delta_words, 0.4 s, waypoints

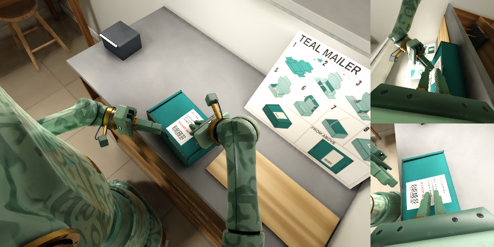R 58 590 314, -40 77 50, 76 -3 65, 10. L -57 580 295, 98 10 -19, -9 100 4, 14. Base. Camera 675, 4 88 48, 100 -4 0

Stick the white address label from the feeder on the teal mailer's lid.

R left 3 down 9 near 3 tipaway 0 open 47 L left 41 up 19 away 65 tipright 1 B500500500
